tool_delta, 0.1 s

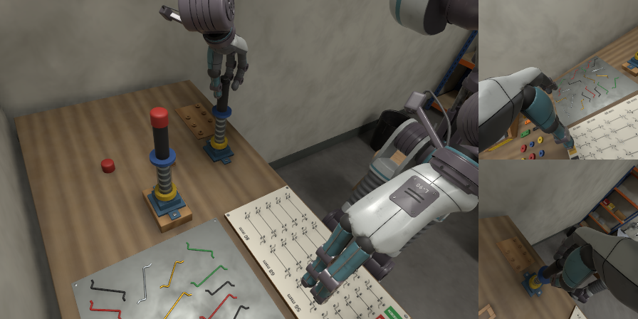R 8 415 694, 0 100 0, 53 0 85, 38, tips 21 29 153, 34 87 155, 9 87 154. L 203 389 220, 0 100 0, 84 0 55, 119, tips 21 13 152, 30 -130 154, 6 -130 154. Base. Camera 644, 8 69 72, 99 -11 0

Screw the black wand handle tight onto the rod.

R500500500500500501489t500506500i500494500m500494500 L500500500 B500500500
